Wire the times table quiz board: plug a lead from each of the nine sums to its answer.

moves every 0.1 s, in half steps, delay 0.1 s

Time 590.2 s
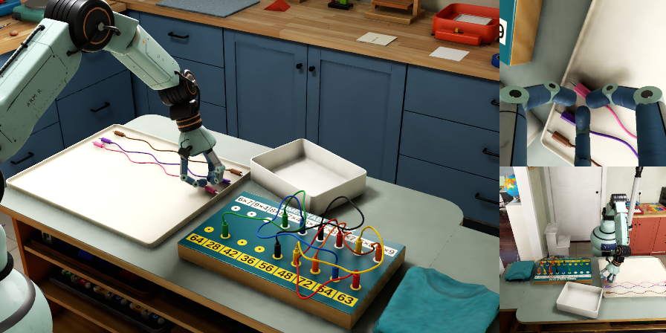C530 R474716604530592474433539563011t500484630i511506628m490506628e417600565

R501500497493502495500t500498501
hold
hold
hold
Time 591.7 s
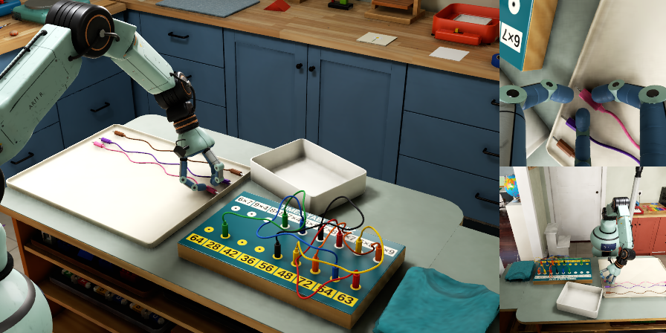C530 R474716603536587465439550561024t500480632i517510633m483510633e417604569

R500508504
R501510502
R500508500
R499508498
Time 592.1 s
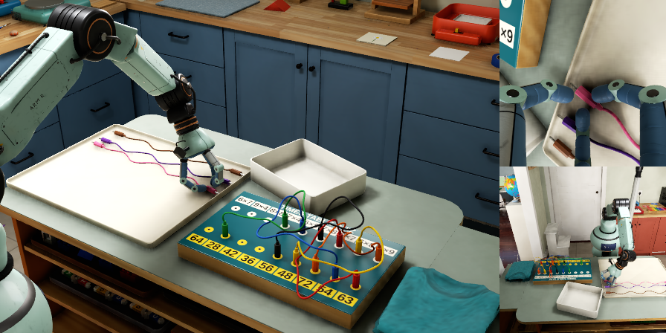C530 R474718604535587465439550562024t500480632i517510633m483510633e417606570

R500506500
R500506500
R500506500
R500500500
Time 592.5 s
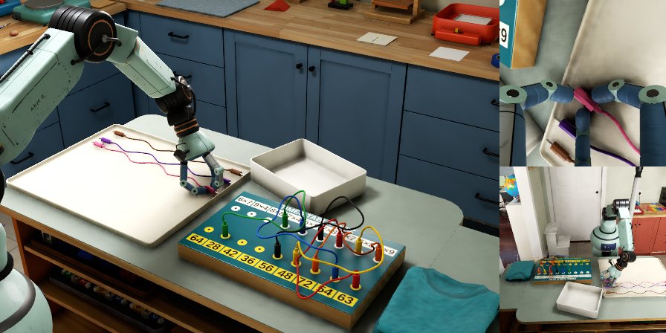C530 R474719604535587465439550562024t500480632i517509632m483510632e417607570

hold
hold
hold
hold
hold
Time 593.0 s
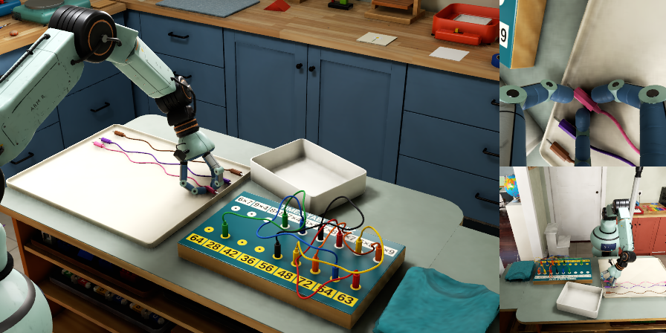C530 R474719604535587465439550562024t500480632i517510632m483510632e417607570

Rt500504500i497499500m503498500
R500502500t500503499i497498498m503498498
Rt500506497i492496495m508496495
R500502500t500509495i488493492m512493492
Rt500509495i488493492m512493492
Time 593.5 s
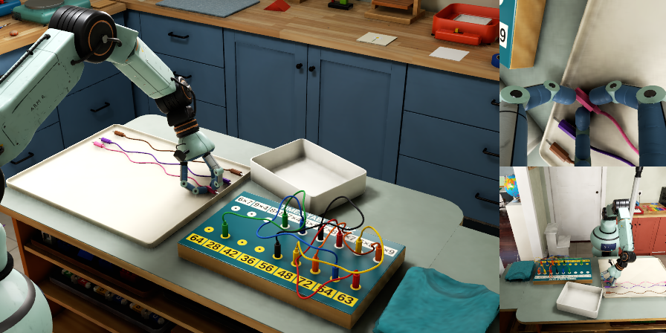C530 R474719604535587465439550562016t500484631i514508631m486508631e417607570

hold
Rt500501501i488496492m512496492
Rt500499503i487497491m513497491
R500496500t500498504m513498491
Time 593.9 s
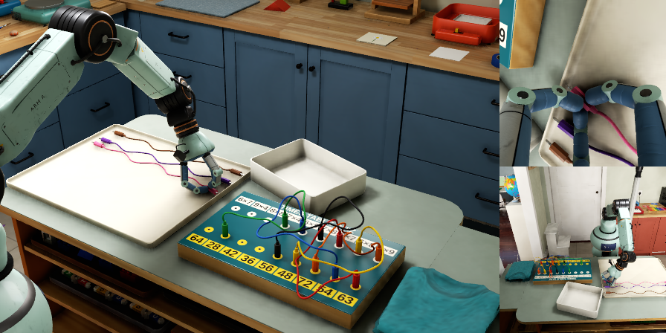C530 R474720604535587465439550562008t500492626i513505630m487504630e417607570

R500490500
R500486500i487498491
R500484500m513499491
R500484500t500499501i488500493m512500493
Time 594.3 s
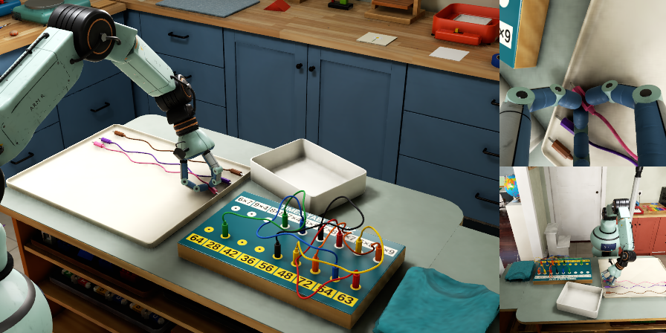C530 R474718604535587465439550562009t500490629i513505630m487505630e417606570

R500486500i489500493m511500493
R500490500t500498502i489501494m510500494
Rt500500499i492498496m507498496
Ri494497496
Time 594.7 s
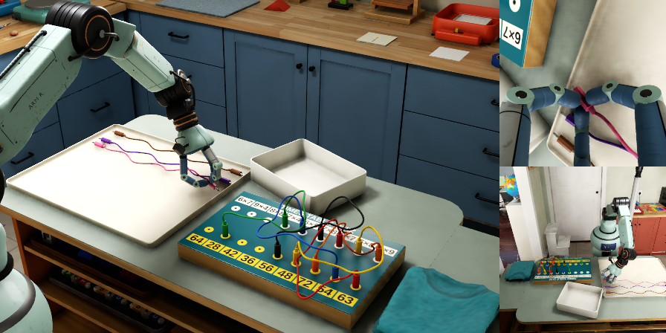C530 R474715604535587465439550562010t500488630i513506630m488506631e416604569

Rt500502498m506497496
Ri493497495m507497495
Rt500503499i492497494m508497494
R502496499i491496494m509496494
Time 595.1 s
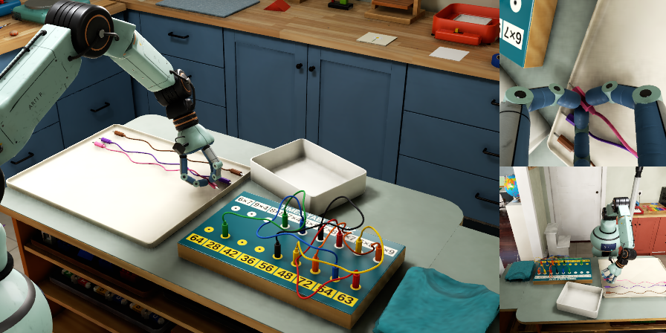C530 R474715604535587465439550562009t500489629i513505631m488505630e416604569

R501486497502502504500
R500472491508508507500
R499456482515514510500t500501500m508496494
R498446467523518513500i492497494m508497494
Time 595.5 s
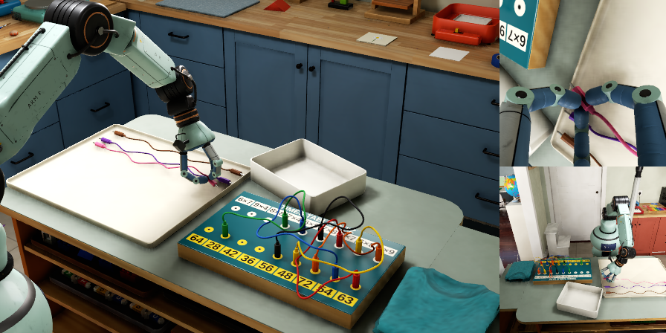C530 R474710603531589467440545566009t500489628i513505631m488505631e417598565

R493442449529524516500t500500501
R486446428534528520500m507498495
R480456408538530520500i493498495
R476468397539530517500
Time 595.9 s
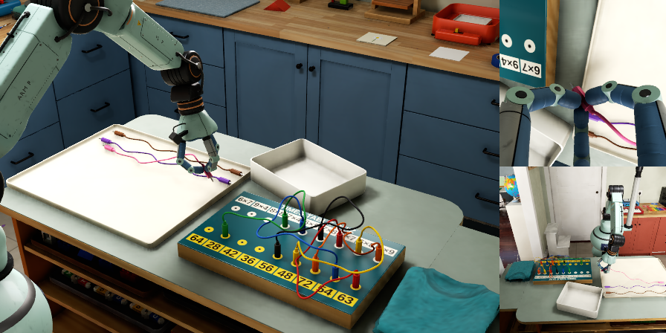C530 R472700593516597482448524582009t500489629i513505631m488505631e416584552

R473478392541530517500
R476486393543530516500t500499501
R479492398542528514500
R481498406539524513500
